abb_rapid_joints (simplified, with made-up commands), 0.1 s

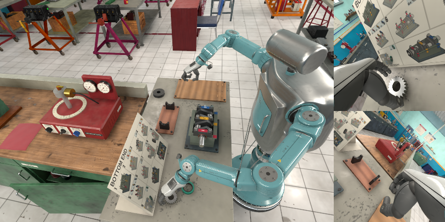R joints 111 57 -91 117 69 -77 61, 522 -239 202, 0 0 -100, 100 1 0, 13, tips 17 27 107, 17 66 108, 6 44 74. L joints 86 51 -90 75 49 -64 72, 632 417 28, -1 0 -100, -81 -59 1, 74, tips 15 -2 124, 23 -92 126, 6 -92 125. Torso joints 286. Base. Camera 561 781 938, 9 -71 -70, -100 -6 -7
T_ROB_R: MoveAbsJ [110.9,57.3,-90.6,116.5,68.6,-77.2,61.3], v10, fine, tool0;
T_ROB_R: g_MoveTo 12.5;
T_ROB_R: Set_thumb [17.1,27.5,106.7];
T_ROB_R: Set_index [17.2,66.4,108.1];
T_ROB_R: Set_middle [6.4,43.7,73.7];
T_ROB_L: MoveAbsJ [86.1,50.7,-89.8,74.8,49.5,-64.2,72.5], v10, fine, tool0;
T_ROB_L: g_MoveTo 74.3;
T_ROB_L: Set_thumb [15.3,-2.5,124.4];
T_ROB_L: Set_index [23.5,-91.9,125.6];
T_ROB_L: Set_middle [6.4,-91.7,125.2];
Set_torso [286.4];
Set_base [0.0,0.0,0.0];

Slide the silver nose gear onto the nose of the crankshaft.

T_ROB_R: MoveAbsJ [110.8,57.3,-90.6,116.5,68.6,-77.2,61.3], v10, fine, tool0;
T_ROB_R: g_MoveTo 12.6;
T_ROB_R: Set_thumb [16.5,26.9,106.6];
T_ROB_R: Set_index [17.6,66.9,108.0];
T_ROB_R: Set_middle [6.3,43.8,73.1];
T_ROB_L: MoveAbsJ [86.1,50.8,-89.9,75.3,48.8,-64.4,73.1], v20, fine, tool0;
T_ROB_L: g_MoveTo 74.2;
T_ROB_L: Set_thumb [15.3,-2.1,124.4];
T_ROB_L: Set_index [23.6,-92.2,125.6];
T_ROB_L: Set_middle [6.4,-91.9,125.2];
